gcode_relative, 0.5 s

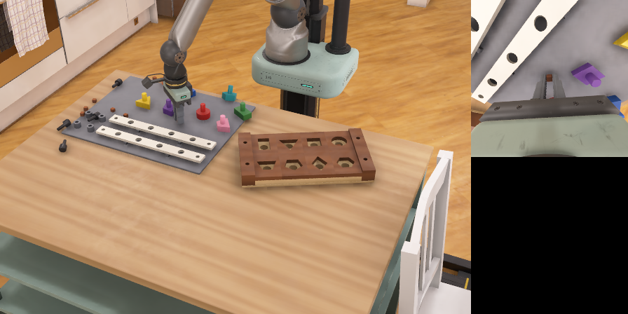R 488 -173 28, 0 1 -100, -63 -78 -1, 12. Camera 1871 694 1098, -72 -35 -60, -43 90 -1

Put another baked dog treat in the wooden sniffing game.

G91 G1 X0.4 Y26.8 Z32.7 A0.0 B0.0 C3.3 S9.4
